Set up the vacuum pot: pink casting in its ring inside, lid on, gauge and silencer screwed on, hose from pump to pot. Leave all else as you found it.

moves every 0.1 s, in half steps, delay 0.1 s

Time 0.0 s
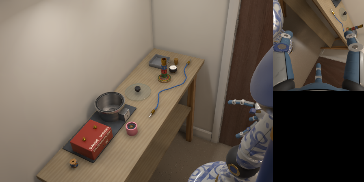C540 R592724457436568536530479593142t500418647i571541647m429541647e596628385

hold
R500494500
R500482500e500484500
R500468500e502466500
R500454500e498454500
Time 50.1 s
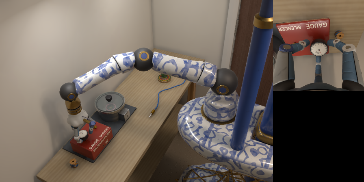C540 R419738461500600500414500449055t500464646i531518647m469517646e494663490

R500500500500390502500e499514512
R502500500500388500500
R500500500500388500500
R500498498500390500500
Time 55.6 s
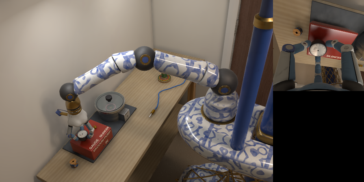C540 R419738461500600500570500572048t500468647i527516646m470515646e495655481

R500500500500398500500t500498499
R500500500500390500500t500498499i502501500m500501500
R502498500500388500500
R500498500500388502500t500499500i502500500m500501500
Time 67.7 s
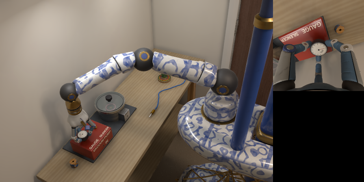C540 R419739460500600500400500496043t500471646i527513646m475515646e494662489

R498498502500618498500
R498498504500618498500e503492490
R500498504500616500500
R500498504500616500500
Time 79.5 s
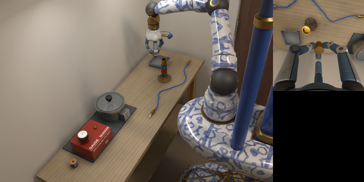C540 R506714580500600500422501437021t500482646i517511647m484509646e577636543

R429496406498440502500i480486488m519490489
R429498406498440500500
R429500406498440500500e453508503
R429500404500440500500t500511495i485489492m514493493e449512505
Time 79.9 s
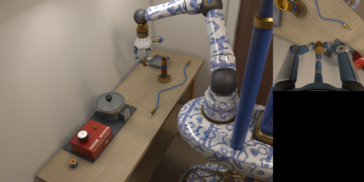C540 R491713560500600500456501410021t500482646i517510647m484509646e570635542

R431502407500440502500
R429504406498440502500
R429506406498440500500t500513494i484488491
R429510406500440500500t500512495i485489492
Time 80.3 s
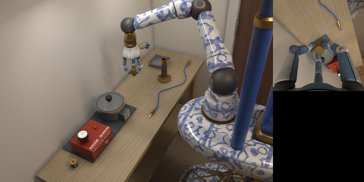C540 R476714541500600500499500400022t500482646i517510647m484509646e558637542

R431510407500440502500t500513494i483488490m516492492e427528490
R431514407500440502500t500515493i481487489m517491490e423534488
R431516407498440502500t500517492i479486487m519490489e419534482
R429518406500440502500e416530473
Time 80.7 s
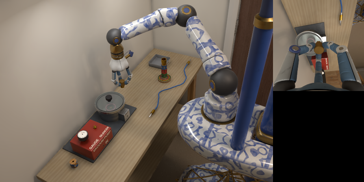C540 R461717521501600500541500409021t500482647i517510647m485509646e542642540

R431520409500442502500e417534467
R431522409500448502500t500516492e418536459
R433526409500454502500
R433528409500464502500
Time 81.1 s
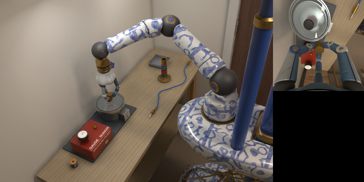C540 R449720504501600500571500429021t500482646i517510647m485509646e524649533

R435530413500472502500
R440530421500482502500
R448528434500490502500e445536446
R463524452
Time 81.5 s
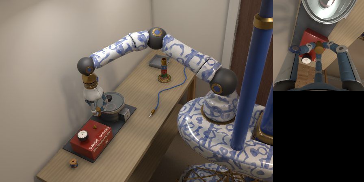C540 R434727485501600500585499447021t500482646i517510647m485509646e509656520

R479520472
R489514487t500514493i482487489m516491491
R495508493t500511495i485489492m513493494
hold
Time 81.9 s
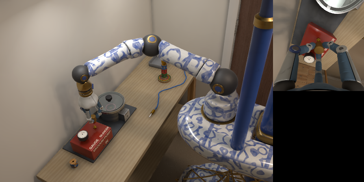C540 R430731479500600500585500448021t500482646i517510647m485509646e503661514

R498500500m513493493
R500500500
hold
hold
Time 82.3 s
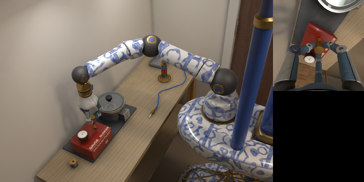C540 R429732479500600500585500447022t500482647i518510647m484509646e502661513

hold
R500498500
hold
hold
R500498500
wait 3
R502502500
R502506500
R502510500
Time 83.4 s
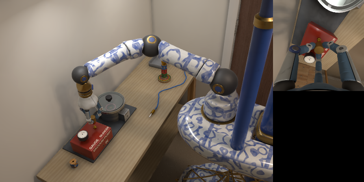C540 R429732479500600500585500447022t500482647i518510647m485509646e503661513

R500510500
R500510500
R500510500
R502512500
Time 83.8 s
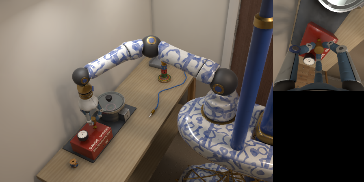C540 R429734479500600500585500447022t500482647i518510647m485509646e502662513

R502512500
R500510500
R500508500
R500506500
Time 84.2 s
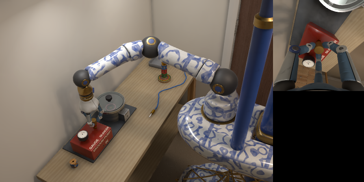C540 R429737478500600500585500447022t500482647i518510647m485509646e502663514

R500506500
R500506500
R500508500
hold
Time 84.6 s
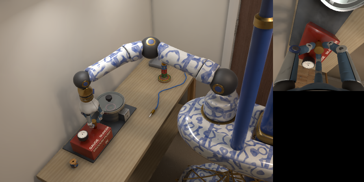C540 R429738478500600500585500447022t500482647i517510647m484509646e502664514

R500500500t501514494i482488490m516491492
Rt501515493i481487488m517491490
R500500502t501515493
Rt501515493
Rt501515493i481487489
hold
Rt501516492i480486487m518490489
R500500502500510500500t501518491i477485485m521488487
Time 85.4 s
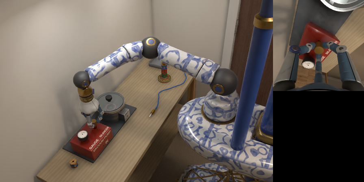C540 R429738478500600500585500448021t500482647i517510647m484509646e502664513

R500500502500524500500t501518491
R500500502500546500500t501518491
R502500500500566500500t501518491
R500500500500588498500e501492494
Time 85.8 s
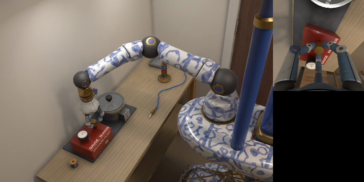C540 R429738478500600500571500430021t500482646i517510646m484509646e502663513

R500500500498606498500
R500500500498614500500
R502500500500616500500e503480492
R500500500500618498500
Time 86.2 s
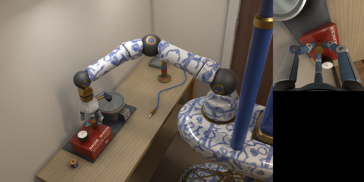C540 R429738479500600500504500400021t500482646i517510646m485509646e502660512

R500500500500618498500
R500498500500616500500e501482488
R500498498498616500500
R500500498498616500500
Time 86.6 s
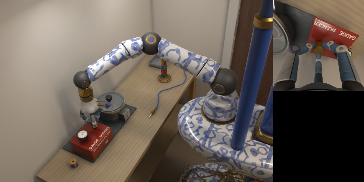C540 R429738479500600500429500430021t500482646i517510646m485509646e502656509

R498500498500616498500e500486484
R498498498500616498500
R498498500498618500500
R498498500500618500500e502482484
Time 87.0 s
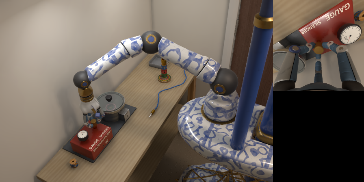C540 R430738479501600500400501506021t500482647i517509646m485509646e502653506

R498498498500616500500
R496498498500616500500
R496498500500616500500
R496498500500616500500e500488480
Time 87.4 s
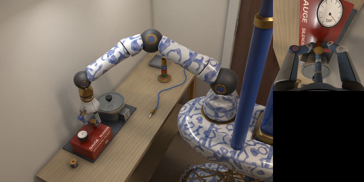C540 R430738479500600500437500578021t500482647i517510646m484508646e503649502

R496498500500618500500
R496498500500618500500
R496498500500616500500
R496498502500616500500e500488478
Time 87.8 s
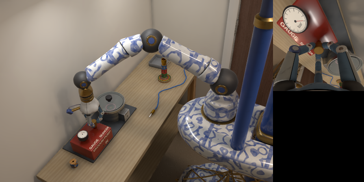C540 R430738478500600500516500599021t500482647i516510646m484509646e503646497

R496498502500616500500
R498498502500616500500
R498500502500612500500e500484460
R498498502500580500500
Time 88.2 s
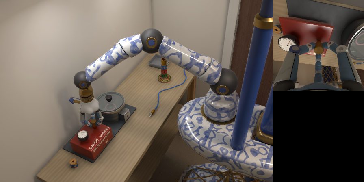C540 R430738478500600500583500555021t500482647i517510646m484509646e503643492

R498498502500538500500
hold
hold
R500500500500500500500
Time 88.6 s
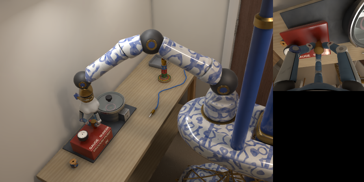C540 R430738478500600499595500531021t500482647i517510646m484509646e503641488

hold
hold
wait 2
R498500502500496500500t500510496i488492494m512494494
R498498502500494500500t500501500i499500500m501500500
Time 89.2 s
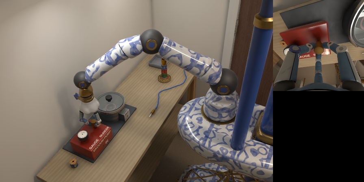C540 R430738478500600500595500531021t500482647i517510646m484509646e503641488

R498498502500488500500t500499500i501500500m499500500e499498492
R500500502500480500500t500498500i501500500m499500500
R500500502500460500500t500498499i502500499m499501499
R500500500500438500500t500497499i502501499m499501499
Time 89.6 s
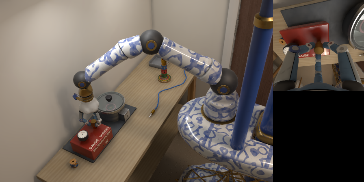C540 R429738478500600500592500539026t500480647i518512647m481510647e503641487

R500500502502414502500t500495500i504501500m497503500
R500500500500398502500i503501500m497503500
R502500500500390500500m498502500
R500500500500390500500m500501500
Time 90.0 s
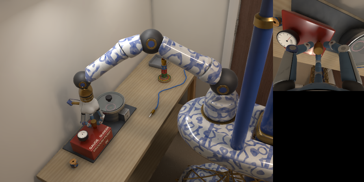C540 R429738479500600500556500583033t500476647i521512646m478512646e503642490

R500498498500390502500m501500500
R500498500500390502500e501514530
R502500500500390502500
R500500500500390500500
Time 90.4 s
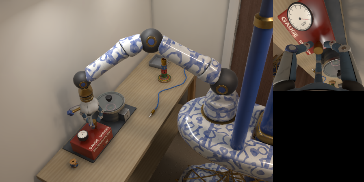C540 R429738478500600500481500598034t500475647i522513646m478513646e503644495

R500500500500388500500
R500500500500388500500
R500500500500390502500e499516526
R502498500500390502500
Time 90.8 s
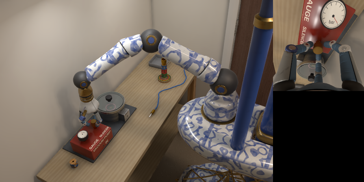C540 R429738478500600500416500555034t500475647i522513646m479513646e503647499

R502500500500390502500
R500500500500390500500
R500500500500390500500
R500500500500390502500e498522520
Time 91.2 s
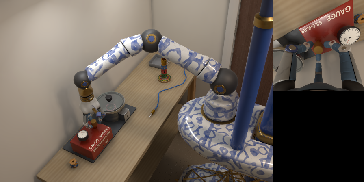C540 R429738478500600500402500479034t500475647i522513646m479513646e503650504

R500500500500388502500
R500500500500388502500
R500500500502390500500
R502500500502390502500e496520516
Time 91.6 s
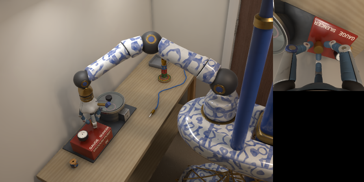C540 R429738479500600499438499421034t500475647i522513646m479513646e503654508

R500498500500390502500
R500500502500396500500
R500500500500434500500
R500500498500474500500
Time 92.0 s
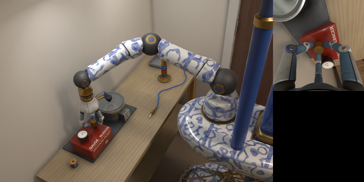C540 R429738479500600499512499401034t500475647i522513646m479513646e502658510

hold
hold
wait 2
Rt500505500i497498500m503498500
hold
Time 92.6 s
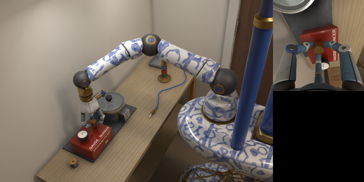C540 R429738479500600500532500405034t500475647i522513646m479513646e502658510

Rt500505500i497498500m503498500
Rt500505500i497498500m504498500
Rt500503500i496498500m503498500
Rt500500499i501500500m504498500
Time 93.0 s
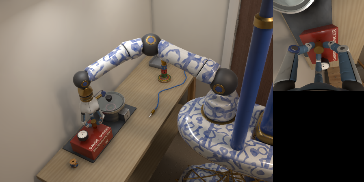C540 R429738479500600500532500405026t500480647i519511646m482511646e502658510

Rt500505498i495497498m504497498
Rt500513494i487492493m512493493
Rt500515493i483490491m515491491
Rt500514494
R500498500500508500500
R500498500500522500500
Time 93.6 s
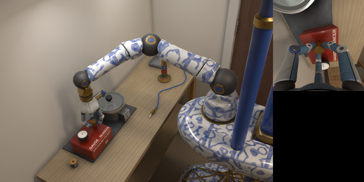C540 R429738479500600500532500405022t500482646i517510646m484509646e502658510

R500498500500546500500i484490491m515491491
R502498498500574500500e502490496
R502498498500596500500t500514493i482490490m515490491
R500498500500608500500t500516492m517490490
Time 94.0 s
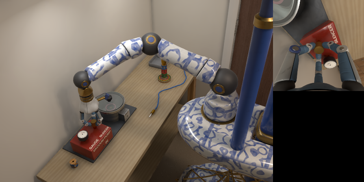C540 R429738479500600500492500400022t500482647i517510646m484509646e502657509

R500498498500614498500t500517491i479488488m519489488
R500498498498616498500t500518491i478487487m520488488e499486486
R498498498498616500500
R498498500500616500500i479488487
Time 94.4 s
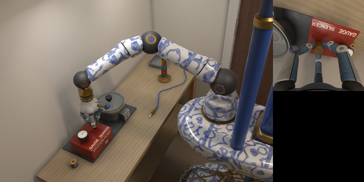C540 R429738479500600500422500437021t500482646i517510646m484509645e503653506

R498498498500618500500
R498498498500618500500e500484482
R498498498498616500500
R498498500498616500500
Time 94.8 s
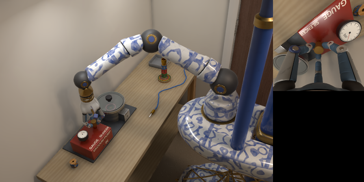C540 R430738479500600500401500516021t500482647i517509646m484509646e503649503

R496498500500616500500
R496498500500618498500e500488478
R496498500500618500500
R496498500500616500500
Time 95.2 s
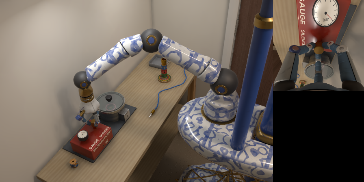C540 R430738479501600500437500577021t500482647i517510646m484509646e503646498

R496498500500616500500
R496498502500616500500e500490478
R496498502500618500500
R496498502500618500500
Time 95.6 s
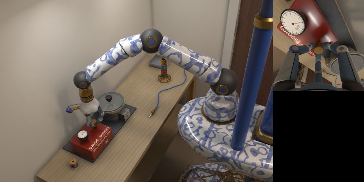C540 R430738478500600500525500597021t500482646i516510646m484509646e503643493

R498498502500612500500
R498498502500602500500i480486488m522489487
R498498502500576500500
R498498502500538500500e498500496
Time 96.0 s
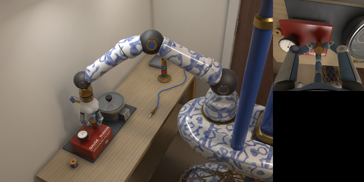C540 R430738478500600499585500553021t500482646i517510646m484509646e503641487

hold
hold
hold
R500500500500500500500
hold
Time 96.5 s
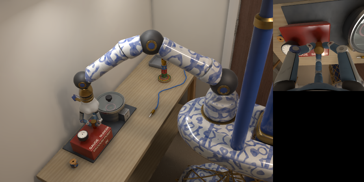C540 R430738478500600499590500544021t500483646i517510646m484510646e503641487

hold
hold
R500498502500496500500t500511495i487491493m513492493
R498498504500494500500t500502499i498498499m502499499
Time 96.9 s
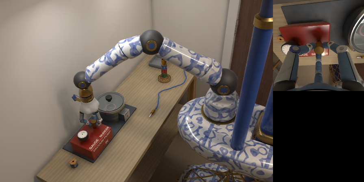C540 R430738478500600500590500544021t500483646i517510646m484510646e503641487

R498498504500490500500t500499500i501500500m500501500
R500498502500480500500t500499500i502500500m500501500
R500500502500460500500t500498500i502500500m500501500
R500500502500436502500t500498500i502501500m499501500
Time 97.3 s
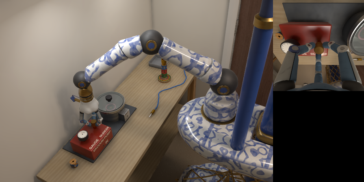C540 R429738478500600500586500551025t500481647i519511646m482510647e503642487

R500500502500414502500t500496500i503502500m498502499
R502500500502398502500i501501500
R500500500502390500500e499512528
R500500500500388500500t500498500
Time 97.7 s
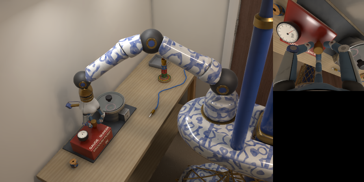C540 R429738479500600500535500594032t500477647i521512646m480512646e503642490

R500500502500388500500i501500500m499500501
R502500500500388502500
R500498498500388502500
R500498500500388500500e499518526
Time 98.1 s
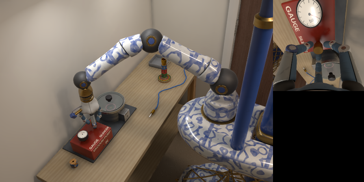C540 R429738478500600500457500590034t500475647i522512646m479513647e503645496

R500500500500386500500
R500500502500388502500
R500498500500388502500
R500500498500388500500
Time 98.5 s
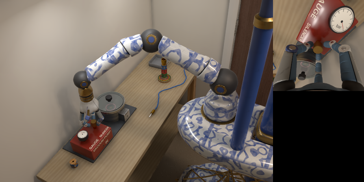C540 R429738479500600500405500532034t500475647i522512646m479513647e503648501

R500500500500388500500e498522522
R502500500500388500500
R502500500500388502500
R500500500500388502500
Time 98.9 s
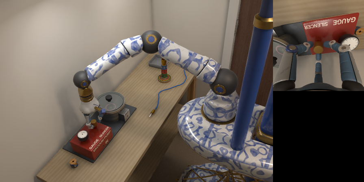C540 R429738479500600500411500454034t500475647i522512646m479513647e503652505

R500500500500388502500e498520518
R500500500500388500500
R500500500502388500500
R500498500502388502500
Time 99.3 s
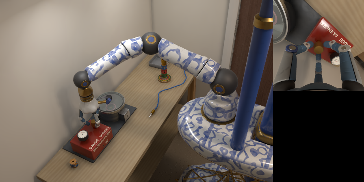C540 R429738479500600500472500404034t500475647i522512646m479513647e502655508

R502500500500388502500e500520518
R502500500500394502500
R500500500500432500500
R500500500500474500500
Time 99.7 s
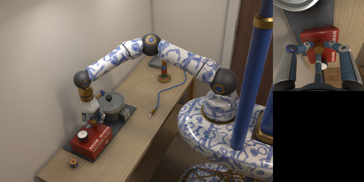C540 R429738479500600500546500411034t500475647i522512646m479513647e502659511

R500500500500496500500
hold
R500498500t500503500i498499500m503498500
Rt500506500i496498500m505497500
hold
